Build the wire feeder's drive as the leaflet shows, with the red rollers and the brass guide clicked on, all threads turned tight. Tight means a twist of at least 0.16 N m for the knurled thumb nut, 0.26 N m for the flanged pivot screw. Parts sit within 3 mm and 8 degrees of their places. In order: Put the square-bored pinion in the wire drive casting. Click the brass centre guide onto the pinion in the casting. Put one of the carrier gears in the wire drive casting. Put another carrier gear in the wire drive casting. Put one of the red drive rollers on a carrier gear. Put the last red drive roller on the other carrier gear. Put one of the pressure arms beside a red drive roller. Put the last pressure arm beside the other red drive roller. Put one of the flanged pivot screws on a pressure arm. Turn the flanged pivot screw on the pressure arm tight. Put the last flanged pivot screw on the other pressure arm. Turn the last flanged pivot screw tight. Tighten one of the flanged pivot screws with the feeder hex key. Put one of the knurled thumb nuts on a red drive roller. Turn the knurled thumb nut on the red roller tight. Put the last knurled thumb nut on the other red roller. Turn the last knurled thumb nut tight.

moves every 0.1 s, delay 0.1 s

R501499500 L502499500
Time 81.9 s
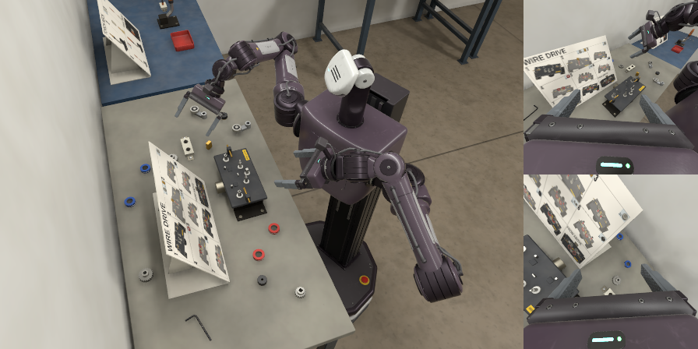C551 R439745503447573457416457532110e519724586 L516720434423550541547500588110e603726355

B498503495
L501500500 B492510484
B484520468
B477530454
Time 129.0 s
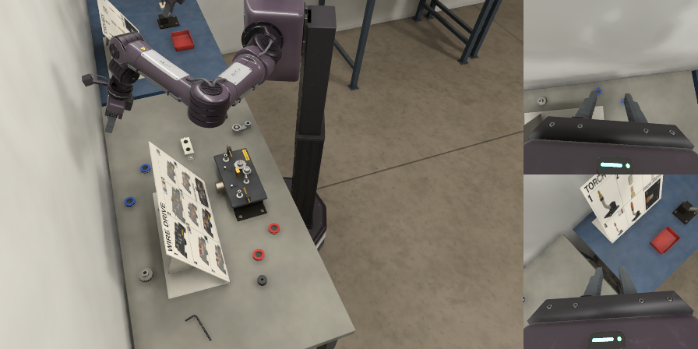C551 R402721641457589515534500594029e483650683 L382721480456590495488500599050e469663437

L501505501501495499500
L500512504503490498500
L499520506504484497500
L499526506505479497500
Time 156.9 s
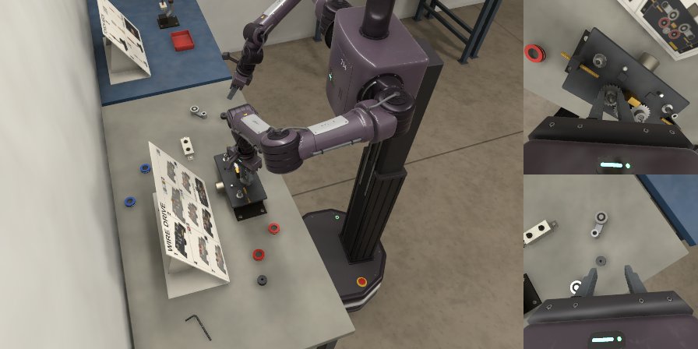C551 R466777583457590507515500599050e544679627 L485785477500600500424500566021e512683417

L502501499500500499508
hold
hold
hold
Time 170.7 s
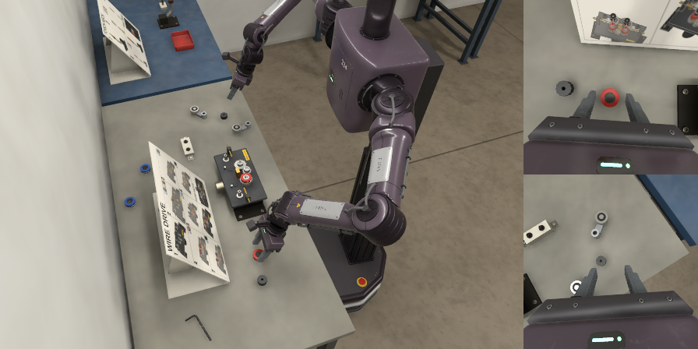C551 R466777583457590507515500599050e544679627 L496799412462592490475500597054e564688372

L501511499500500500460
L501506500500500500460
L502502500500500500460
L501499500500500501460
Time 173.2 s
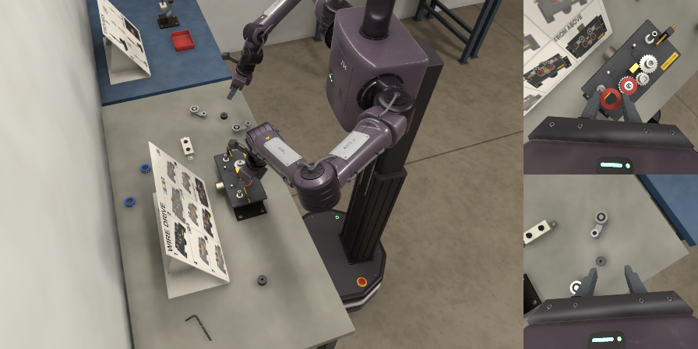C551 R466777583457590507515500599050e544679627 L484774468473594520556499583037e530682390

L492499544502519503500
L492499542502517502500
L494503534502514502500
L496509524502510502500
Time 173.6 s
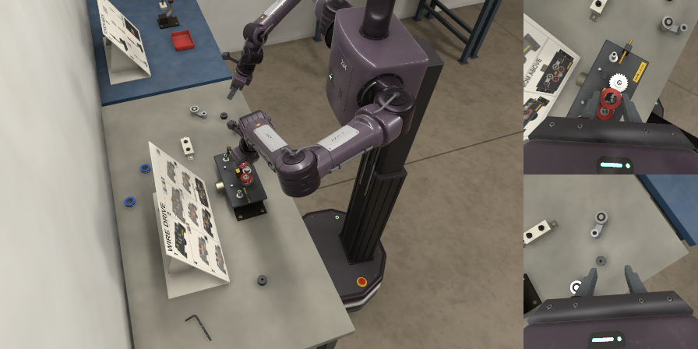C551 R466777583457590507515500599050e544679627 L480774488477593529577499564037e520683402

L499512512501506501500
L501512503e496504508
L502508500
hold
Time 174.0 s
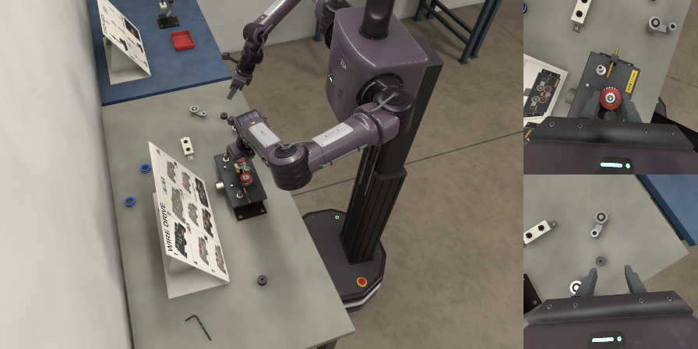C551 R466777583457590507515500599050e544679627 L479779495479592533583499556037e517686407

L501499499
hold
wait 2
L502499498
hold
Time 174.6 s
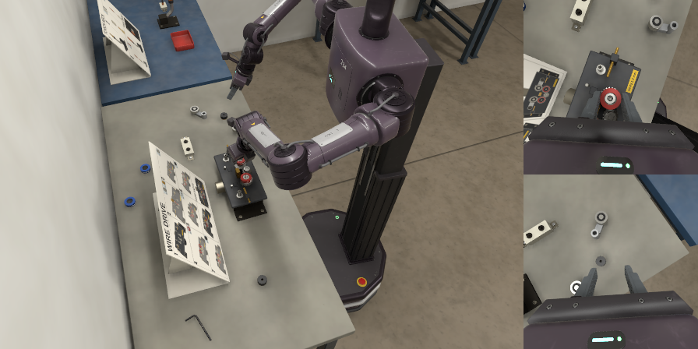C551 R466777583457590507515500599050e544679627 L478780495479592533583499556037e517686408

hold
L501499499
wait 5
L501501499
L501502499
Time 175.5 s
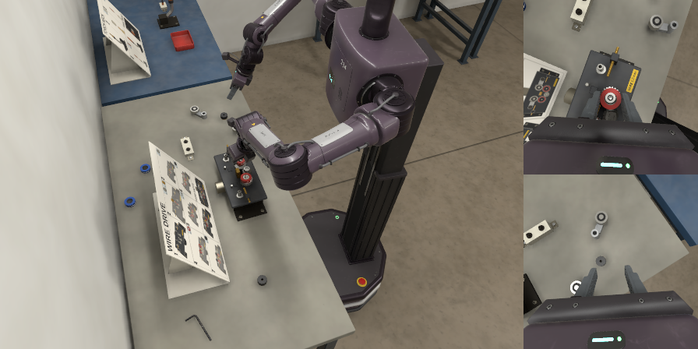C551 R466777583457590507515500599050e544679627 L478780495479592533583499556037e517686407

L502503499
L502503499
L501502499
L501503499
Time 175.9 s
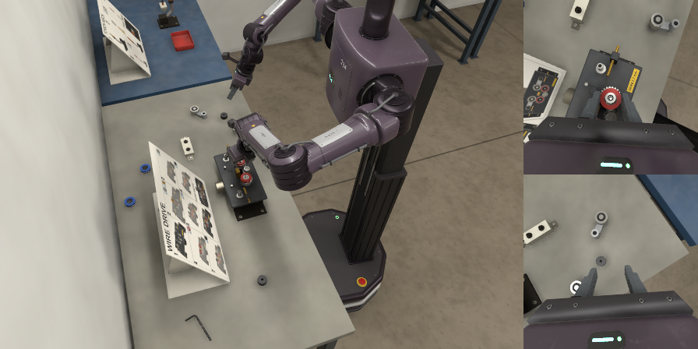C551 R466777583457590507515500599050e544679627 L479781495478592533583500556037e517687408

hold
hold
hold
hold
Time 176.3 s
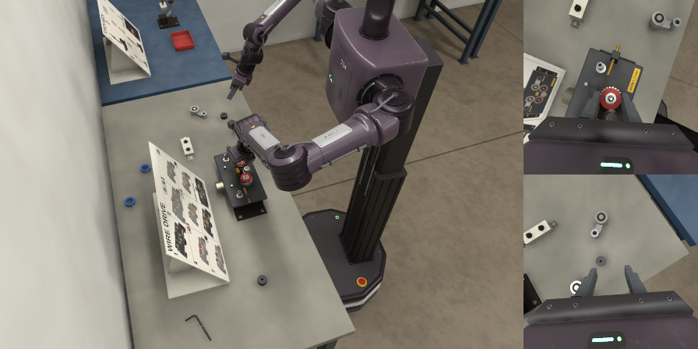C551 R466777583457590507515500599050e544679627 L478782495479592533583499556037e517688408

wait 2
L501503499
L501507499
L502505500
hold
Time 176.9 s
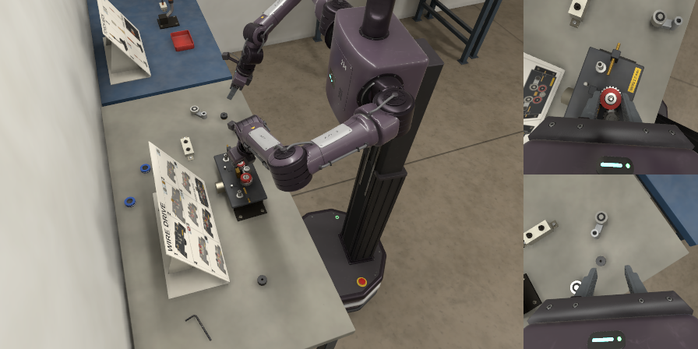C551 R466777583457590507515500599050e544679627 L478784495479592533583499556037e517688408

L502500499
hold
L502500499500500500510
L502500499500500500508
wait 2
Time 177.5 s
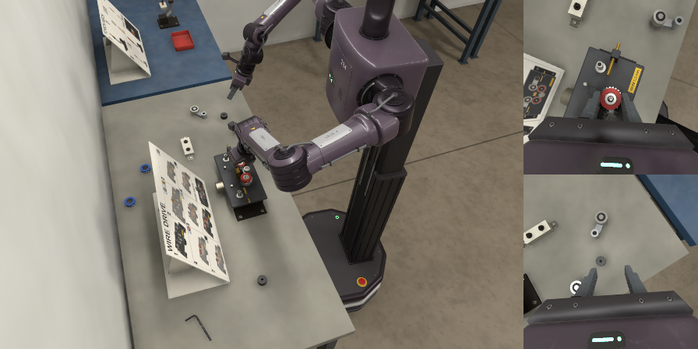C551 R466777583457590507515500599050e544679627 L479784495478592533583500556037e517689408

hold
hold
R502499498500501500490 L501498500
R505499495500503500500 L501489499
R509499490500505499500 L501480497500499500500
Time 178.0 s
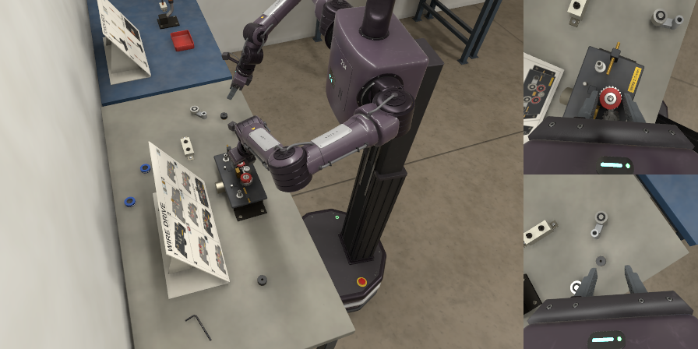C551 R466777583457590507516500599050e544679627 L479784495478592533583500556045e517689408

R514499484499509498500 L504482485499494500500
R517499480499512498500 L509489471499489499500
R520501477499514498500 L511494462499485499500
R521505476499516498500 L512498456498482499500
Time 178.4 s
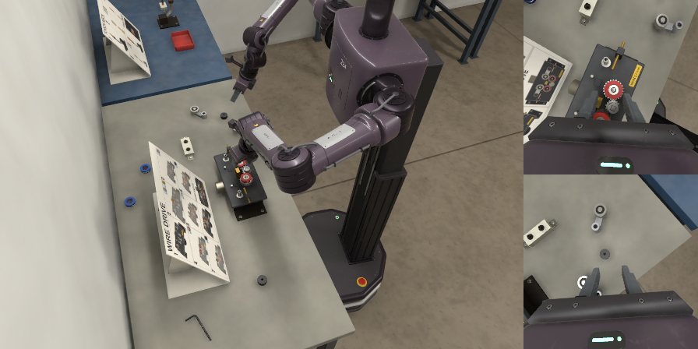C551 R471777577460591511528501596040e538679625 L480777489476592530578500563045e520685402

R520515477500516498500 L513500454498481499500
R518525480500516498500 L513500454499482498500
R515528483500515498500e455508471 L513500455499482498500e523495477
R513525485500512499500e464511472 L513500455498481499500
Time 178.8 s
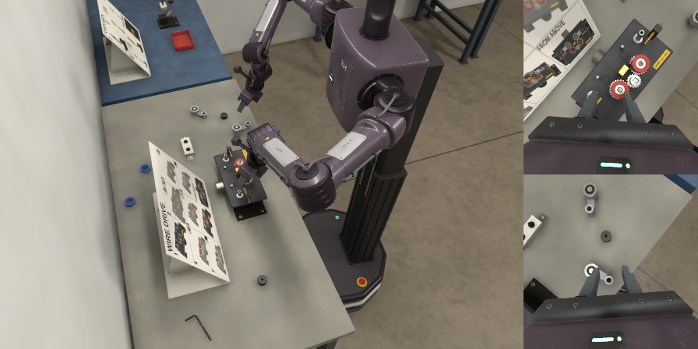C551 R479784567466592519550500586040e520681617 L485777469471594521557500582045e531684390

R510519491500508499500e478510481 L514499454498481499500
R506514495499504500500e489506489 L514499454498482499504
R503507498499502500500e495503494 L514499454499482500500
L514500455499481501500
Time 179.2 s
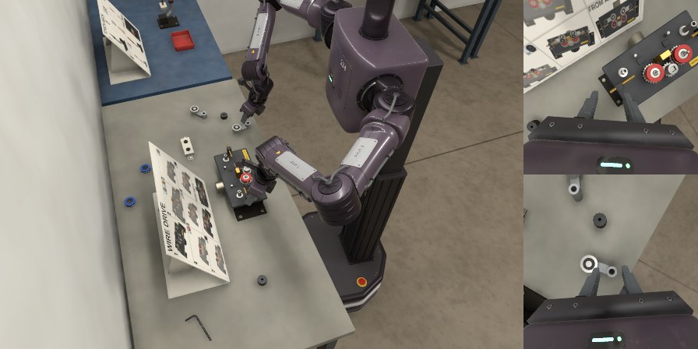C551 R483793563470593523561500579040e509684609 L491777449468594509531501595045e543682380

R501499500 L513500455499481502500
L513500455500482503500
L513500454500482504500
L513500454500482504500
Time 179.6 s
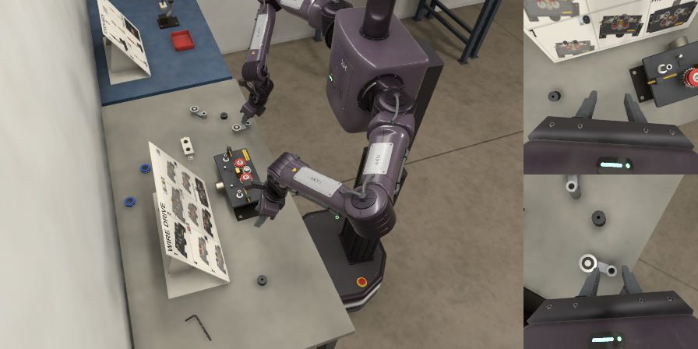C551 R483794563471593523562500579040e509685608 L496777428465593499503502600049e560681372

L513500455500481503500
L513499456500481503500
L512499458500483504500
L512500462499485503500
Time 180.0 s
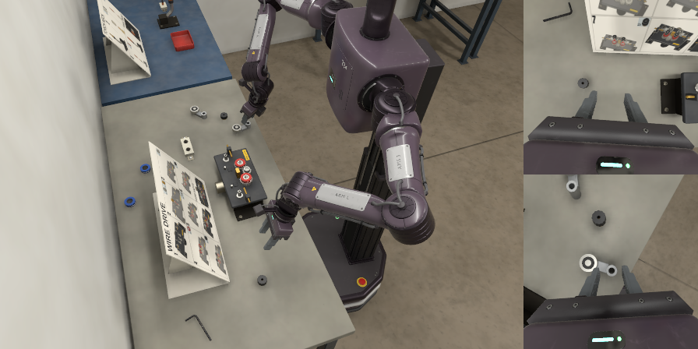C551 R483794563471593523562500579040e509685608 L501777408461592489474501597049e579681368

L510500471499488502500
L506499480500492502500
L503499490500496501500
hold
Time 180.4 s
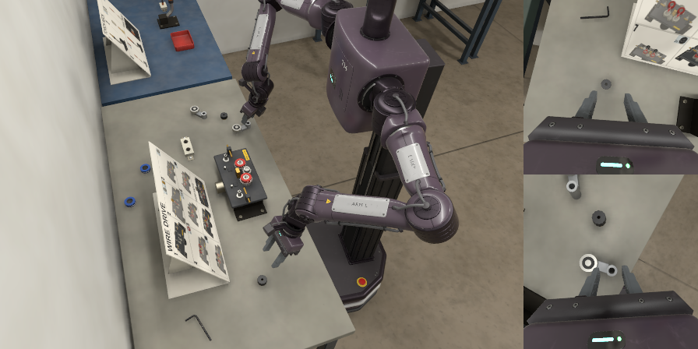C551 R483794563471593523562500579040e509685608 L505777394461590481456500590049e589680369

hold
hold
hold
L501499502
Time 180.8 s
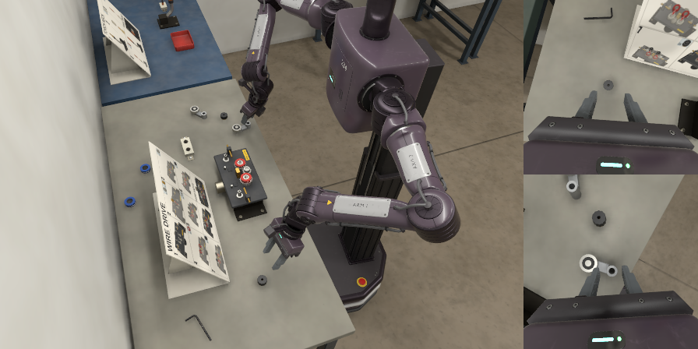C551 R483794563471593523562500579040e509685608 L505777394461590481456500590049e590680369

R501500501
L501499502
hold
R501499501
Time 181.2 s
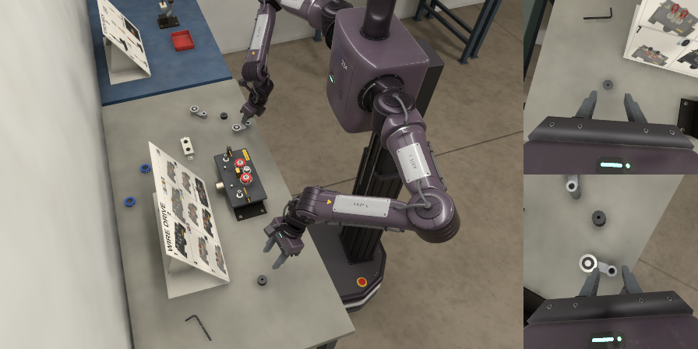C551 R483794563471593523562500579040e509685608 L505777394461590481456500590049e589680369

hold
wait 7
R501507501
R501514501
R501516501
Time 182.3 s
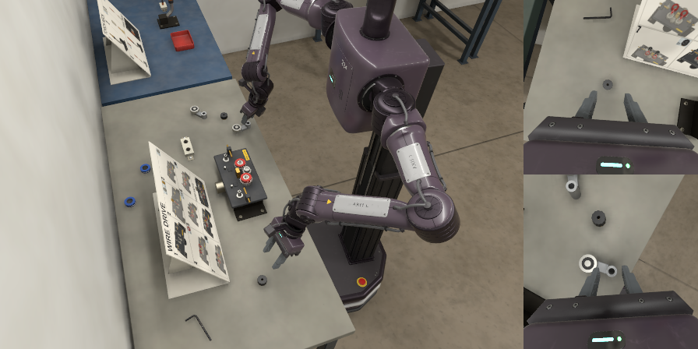C551 R483795563471593523562500579040e509685608 L506777394461590481456500590049e589680369

R500514501500501501460
R500507501e500507497
R501502500500500500500
hold
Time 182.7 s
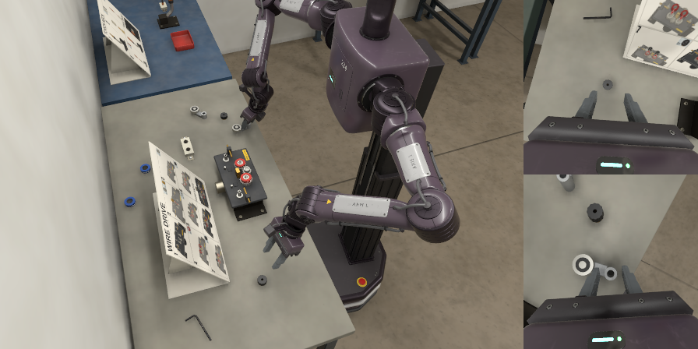C551 R483801563470593523562500578040e508688607 L505777394461590481456500590049e589680369

R502500501
hold
hold
hold
hold
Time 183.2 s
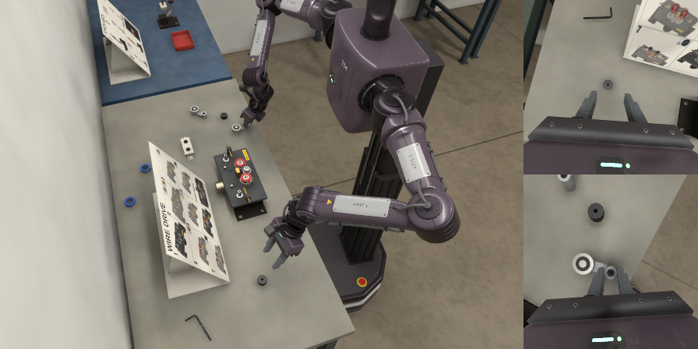C551 R483801563470593523562500578022e508688607 L505777394461590481456500590049e589680369

R501492500500499500500
R500483496500496499500
R496476486500490499500
R493473476500483498500
R492472470499479497500
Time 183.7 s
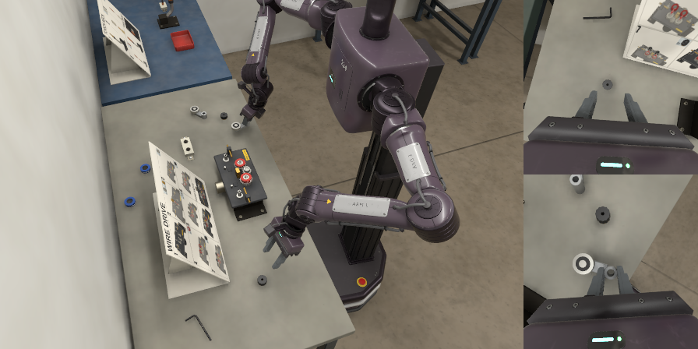C551 R482794560470593521556500583022e509686608 L505777394461590481456500590049e589680369

R491472468499478497500
R492472468499477497500
R492472468499477497500
R492474468499477498500e490487490
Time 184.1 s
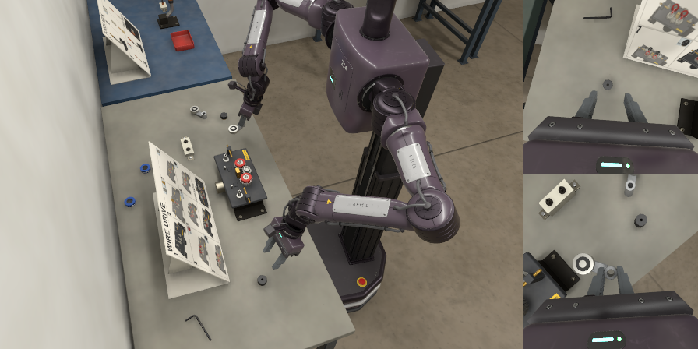C551 R478782546470595509525499597022e506681606 L505777394461590481456500590049e589680369

R491479468498478498500e490488489
R491488466498478499500e489493486 Le496499500
R491495465498477501500
R490499464498477502500
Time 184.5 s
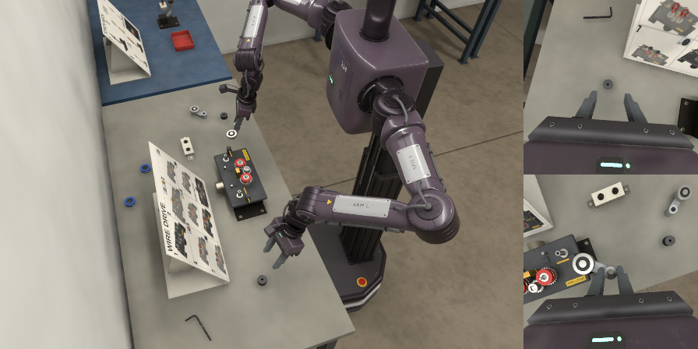C551 R474774531472596497490500599022e501677601 L506777394461590481456500590049e590680369

R490500465498477503500
R491499465498477504500
R491499466498478504500
R492500469498480503500
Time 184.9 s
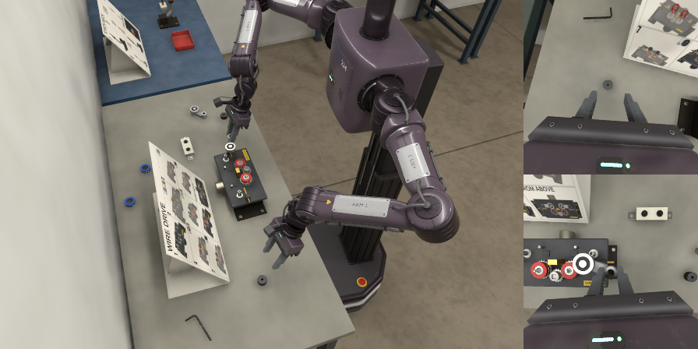C551 R469774515471594485455501589022e496677594 L505777394461590481456500590049e589679369

R494502474498483502500
R496507484499489502500
R499511494e495503492
R501507500499499500500
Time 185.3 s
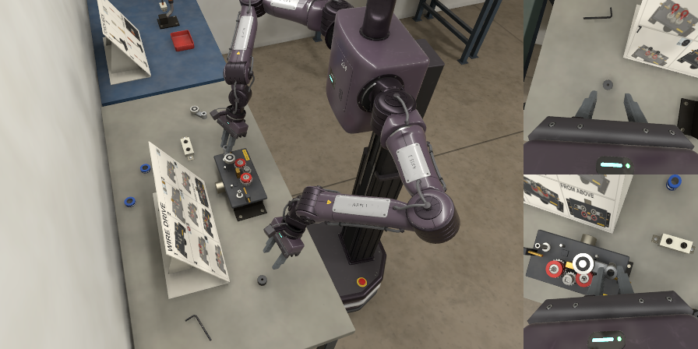C551 R466776503473593476434500575022e493678588 L505777394461590481456500590049e589679369

L501499501
hold
hold
hold
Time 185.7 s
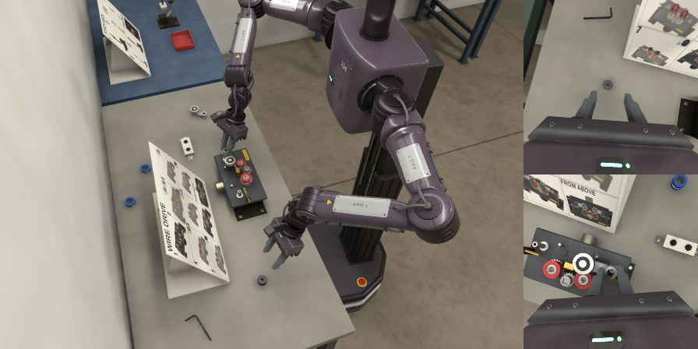C551 R466778503473593475433500575022e492679587 L505777394461590481456500590049e590680369

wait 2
R500500501
R498501502
R499502502
R500503501
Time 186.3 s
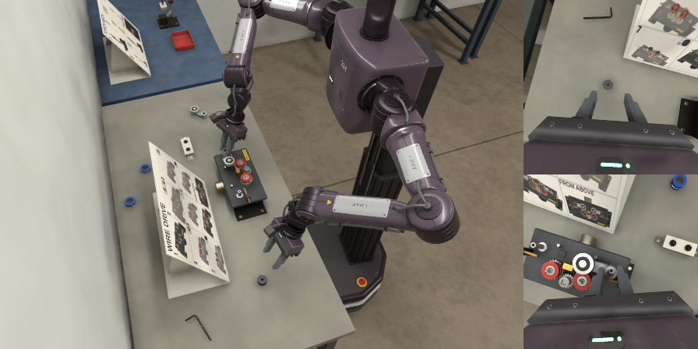C551 R465778503473593475434500575022e492679587 L505777394461590481456500590049e590680369

R501503501499500500500
R501503501
hold
hold
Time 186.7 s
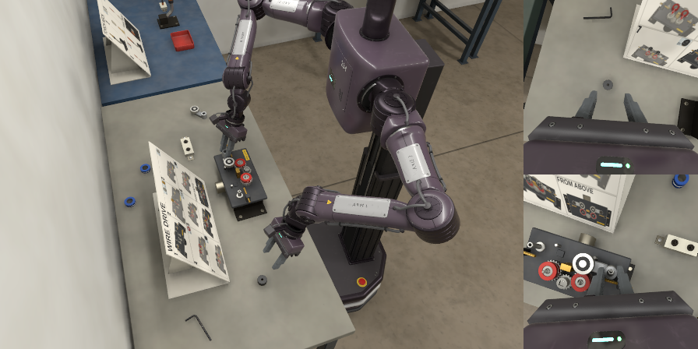C551 R465780503473593475434501575022e492680587 L505777394461590481456500590049e590680369

hold
R501502501
R501505501
R501507501
R501507501
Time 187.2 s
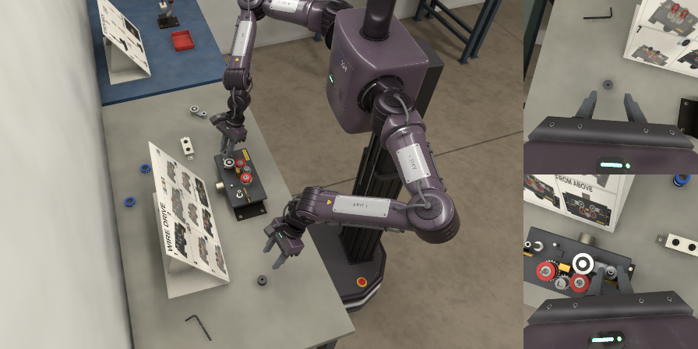C551 R465781503473593475434501575022e492681587 L505777394461590481456500590049e590680369

R501507501
R501506501
R501503501
hold
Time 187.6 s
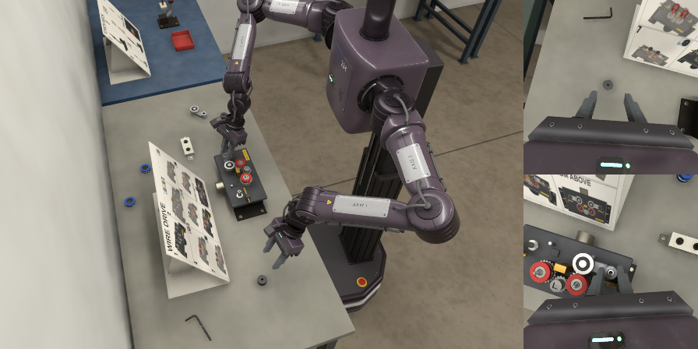C551 R465785503473593475433501575022e492682586 L505777394461590481456500590049e590680369

hold
R501501501500500500510
R501501501500500500509
hold
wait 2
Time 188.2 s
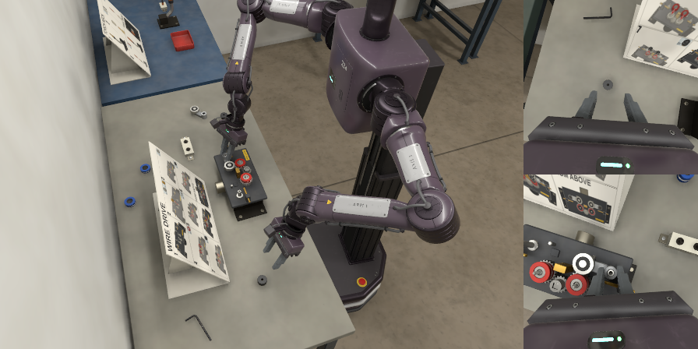C551 R465785503473593475433501575023e492682586 L505777394461590481456500590049e589680369

hold
R501495502
R501487502
R499481505500501500509
